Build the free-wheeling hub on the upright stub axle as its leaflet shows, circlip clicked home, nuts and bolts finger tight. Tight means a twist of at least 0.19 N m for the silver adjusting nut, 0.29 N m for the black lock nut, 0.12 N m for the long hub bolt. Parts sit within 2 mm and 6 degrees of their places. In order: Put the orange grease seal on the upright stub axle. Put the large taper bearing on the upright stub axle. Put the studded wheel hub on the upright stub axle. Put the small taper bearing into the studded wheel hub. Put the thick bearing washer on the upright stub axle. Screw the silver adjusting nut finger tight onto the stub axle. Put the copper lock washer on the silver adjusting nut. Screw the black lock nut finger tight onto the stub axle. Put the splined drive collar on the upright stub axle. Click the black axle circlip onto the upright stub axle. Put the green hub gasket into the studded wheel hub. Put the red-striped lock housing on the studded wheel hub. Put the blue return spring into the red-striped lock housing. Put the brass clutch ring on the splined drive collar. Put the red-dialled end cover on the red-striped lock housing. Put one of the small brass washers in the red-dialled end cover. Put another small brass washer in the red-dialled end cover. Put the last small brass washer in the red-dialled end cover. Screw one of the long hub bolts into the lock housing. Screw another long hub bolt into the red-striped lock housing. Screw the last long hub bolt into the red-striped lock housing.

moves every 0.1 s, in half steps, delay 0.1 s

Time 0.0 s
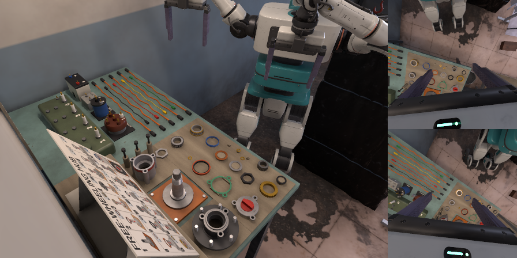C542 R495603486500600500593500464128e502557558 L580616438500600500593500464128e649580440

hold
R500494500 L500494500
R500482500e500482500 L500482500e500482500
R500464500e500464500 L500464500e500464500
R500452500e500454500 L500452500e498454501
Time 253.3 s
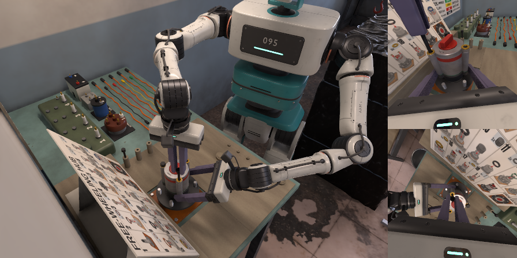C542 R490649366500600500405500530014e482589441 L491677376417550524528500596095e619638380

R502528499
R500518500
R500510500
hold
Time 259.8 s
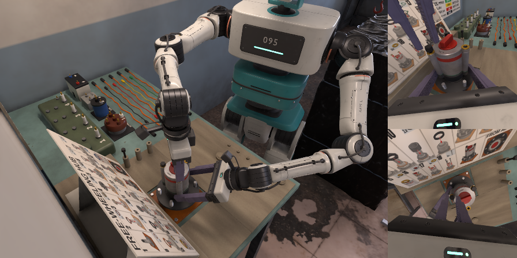C542 R490652366500600500458500591022e482589441 L491677376417550524528500596095e619637380

R502500499500410500500
R500502500500432500500
R500512500500462500500
R500520500
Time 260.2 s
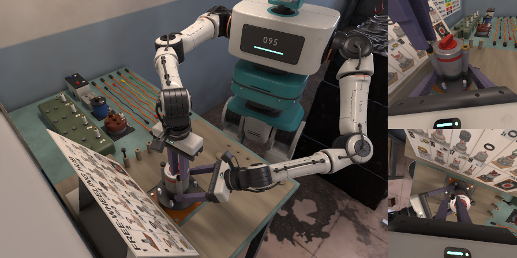C542 R491652366500600500414500551022e482590441 L491677376417550524528500596095e619637380

R500516500
hold
hold
R500500500500500500485
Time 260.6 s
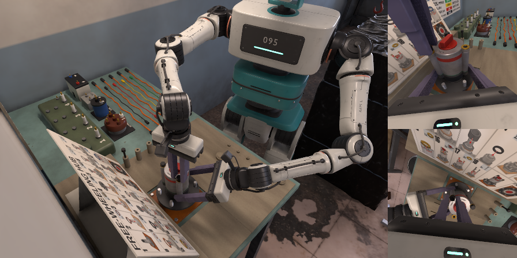C542 R490655367500600500413500550022e482591441 L491677376417550524528500596095e619637380

hold
hold
hold
hold
hold
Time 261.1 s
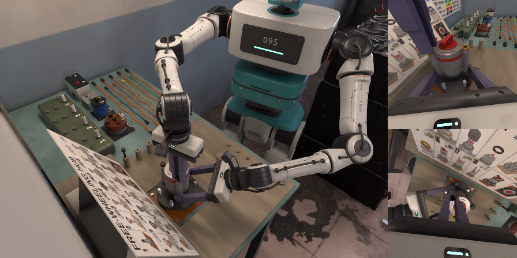C542 R490655367500600500413500549014e482591441 L491677376417550524528500596095e619637380

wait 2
R500500500500544500500e498492501
R499500498500590500500
R500500500500606500500
R500500500498606501500
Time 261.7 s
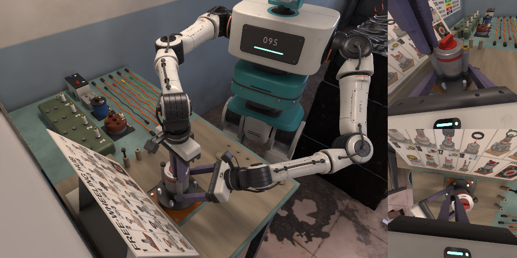C542 R491655366500600500450500587014e482591441 L491677376417550524528500596095e619638380

R500500500500606500500
R500500500500608500500
R500500500500608500500e500496500
R500500500500606500500
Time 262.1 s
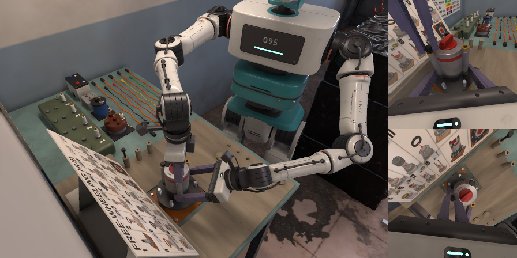C542 R491655366500600500528500596014e482592441 L491677376417550524528500596095e619638380

R500500500500606500500
R500500500500606500500
R501500502500606500500
R501500502500608500500e500498500
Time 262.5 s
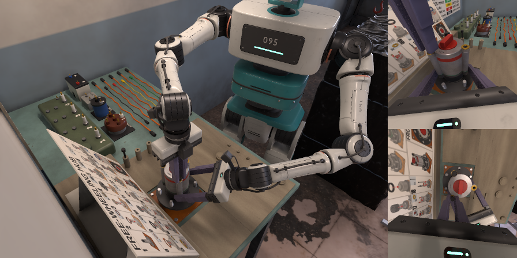C542 R490655366500600500588501547014e482592441 L491677376417550524528500596095e619637380

R501500502502608499500
R501500502502606499500
R501500502500606500500
R501500502500606500500e498496501
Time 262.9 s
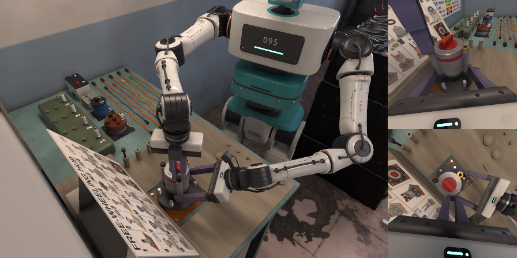C542 R490655366499600500595500468014e482593441 L491677376417550524528500596095e619637380

R501500502499606498500
R503500501499608498500
R503500501502608499500
R503500501502606499500
